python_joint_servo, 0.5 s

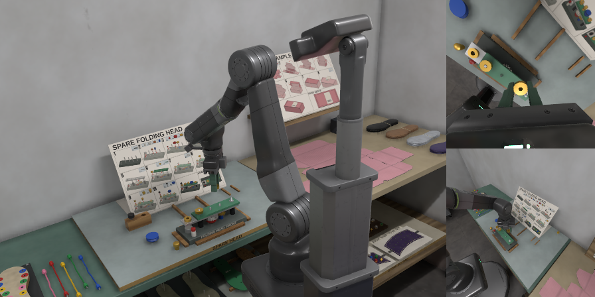R joints -22 24 101 1 54 -34, 451 91 957, 0 1 -100, 83 -56 0, 27. Torso joints 440. Base. Camera -876 551 1699, 86 -33 -39, -38 -92 -7
arm.servo_j([-0.387, 0.426, 1.771, 0.009, 0.940, -0.600])
arm.gripper.move(0.027)
torso.move(0.440)
base.move(0.000, 0.000, 0.000)

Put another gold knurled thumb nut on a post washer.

arm.servo_j([-0.286, 0.411, 1.875, 0.001, 0.856, -0.853])
arm.gripper.move(0.000)
